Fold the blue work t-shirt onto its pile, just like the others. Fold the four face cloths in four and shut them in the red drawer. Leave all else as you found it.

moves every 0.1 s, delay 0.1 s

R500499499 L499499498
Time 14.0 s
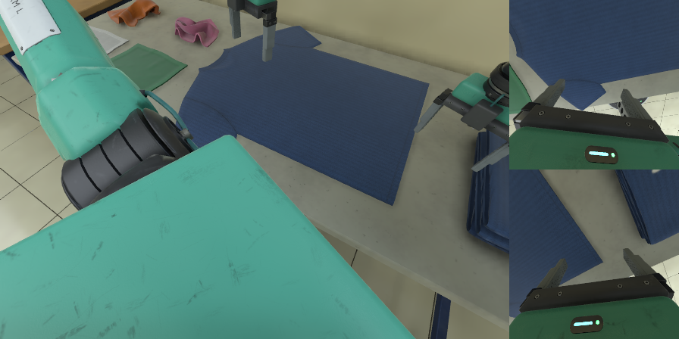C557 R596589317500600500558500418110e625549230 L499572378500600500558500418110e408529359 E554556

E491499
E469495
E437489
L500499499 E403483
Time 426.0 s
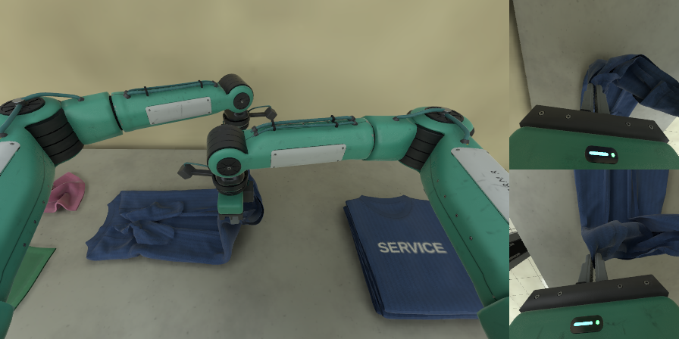C546 R486619322500600500500500600005e577565329 L486619373500600501500501400004e405559326 E500546

R476481499500500499500 L477481499500501498500
R476481499500501497500 L477481500500500496500
R476482499501501496500 L476482500500500495500
R476482499501500495500 L476482499500500496500e479494490
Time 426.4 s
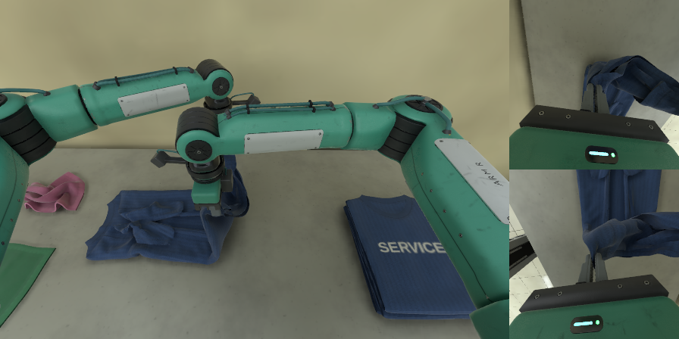C546 R476611322503600499501500600005e565560330 L476611374504600500500500400004e395557322 E500546

R477483499501500495500 L477483499500500496500e479493489
R477483499500500495500 L478482499500500495500
R478484499500500496500 L477484499500500495500
R477483499500500496500e470481495 L477484500500500496500
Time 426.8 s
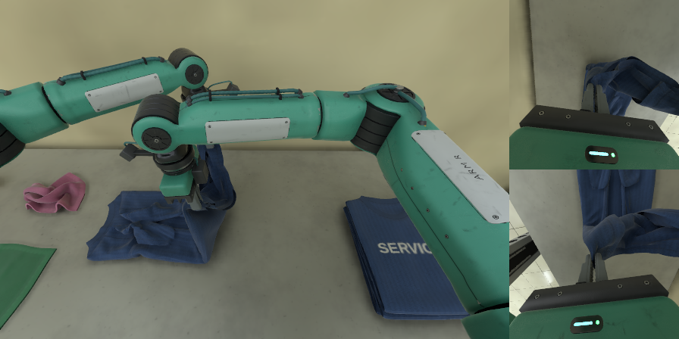C546 R466605322511599500500500600005e551555329 L466605374511599500500500400004e385556317 E500546

R477484499500500496500e469473493 L478485500500500496500
R479485499501500496500e471477492 L479485499500500496500
R487490498e480488494 L487490499500500497500
R496496498500500499500 L496496499
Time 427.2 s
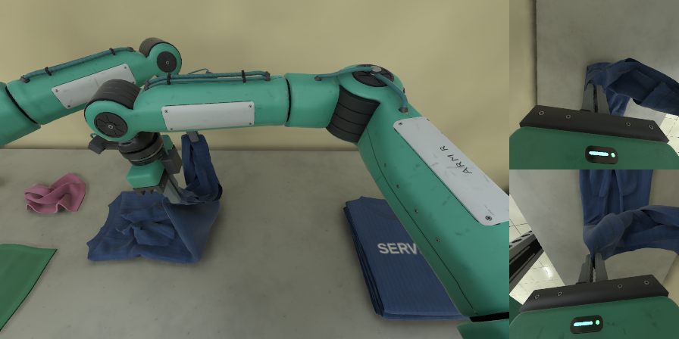C546 R457599322517599500500500600005e540546327 L457600374517599500500500400004e379555312 E500546

hold
R503499500
hold
hold
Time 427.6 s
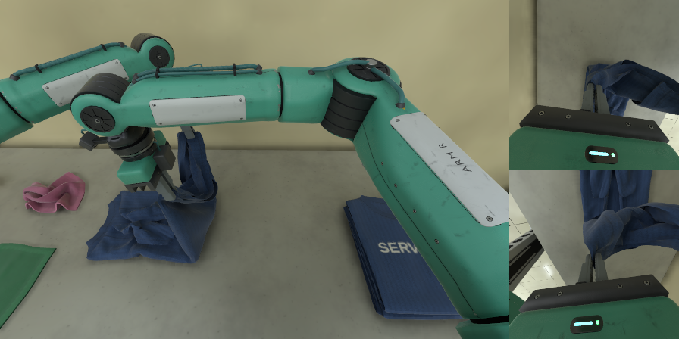C546 R456598322517599500500500600005e540546326 L456599374517599500500500400004e379555312 E500546

L501499498
L502499498
hold
hold
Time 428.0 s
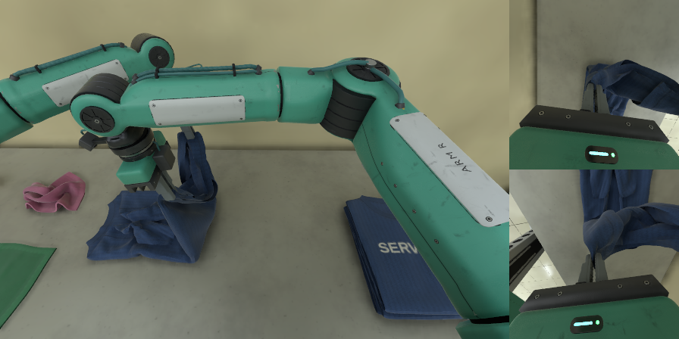C546 R456598322517599500500500600005e540546327 L457599374517598500500500400004e379555312 E500546

hold
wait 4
R502499499 L502499499
R503499499 B500501500
R504499499 L503499499 B500502500
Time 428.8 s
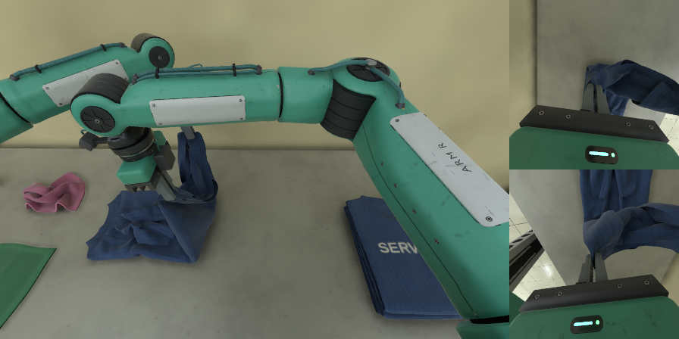C546 R456598322517599500500500600005e540546327 L457599374517598500500500400004e379555312 E500546

R504499499 L504499498 B500503500
R504499499 L505499498 B500504500
R505499499 L506498499 B500505500
R507499499 L507498499 B500505500
